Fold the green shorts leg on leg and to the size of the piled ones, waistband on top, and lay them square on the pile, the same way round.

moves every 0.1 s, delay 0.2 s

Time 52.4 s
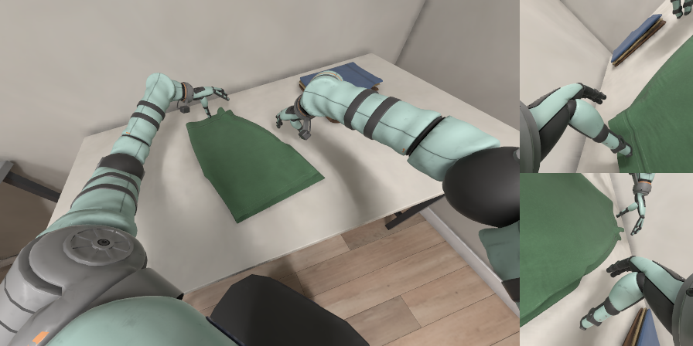C554 R516595359517597520424500566081t513489603i518589604m503590605e564546273 L449595403525595519426531440081t512511603i518411604m503410605e407571311 E528542

L505503502
L506499501
L506499502
L507499502
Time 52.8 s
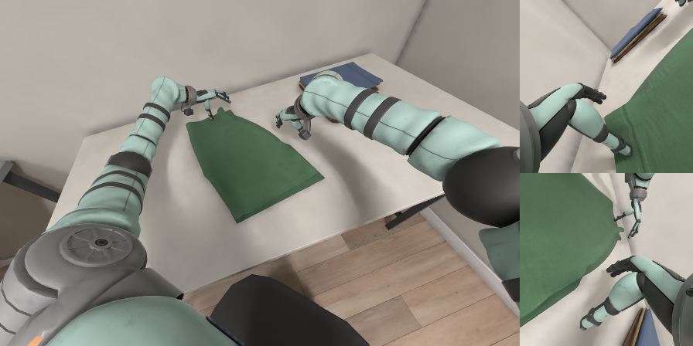C554 R516595359517597520424500566081t513489603i518589604m503590605e564546273 L449599405524595519426531440081t512511603i518411604m503410605e411572313 E528542

L509499503
L510498503
L509498503
L510498504
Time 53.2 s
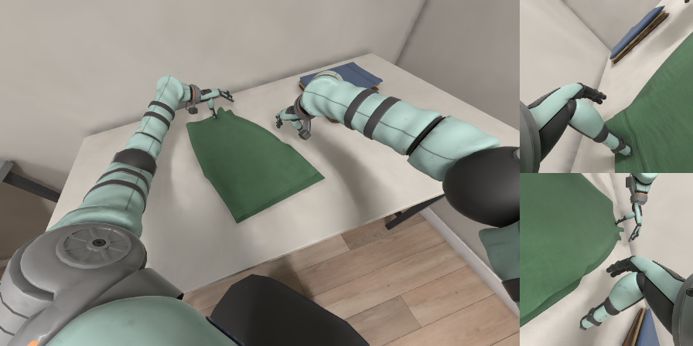C554 R516595359517597520424500566081t513489603i518589604m503590605e564546273 L453599407524595519426531440081t512511603i518411604m503410605e414572315 E528542

L512498504
L512498504
L512498505
L513498505
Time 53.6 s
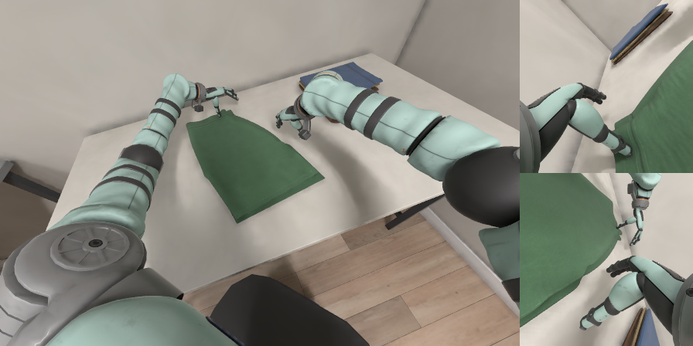C554 R516595359517597520424500566081t513489603i518589604m503590605e564546273 L457599410524595519426531440081t512511603i518411604m503410605e418571317 E528542

L513498505
L513497505t501500500
L513497504
L513498504
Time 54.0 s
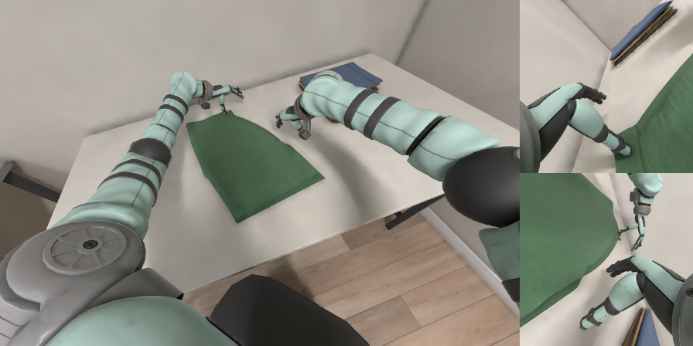C554 R516595359517597520424500566081t513489603i518589604m503590605e564546273 L463600413524595519426531440081t512511603i518411604m503410605e424570320 E528542

L512498504
L512497503
L512495502
L510494501
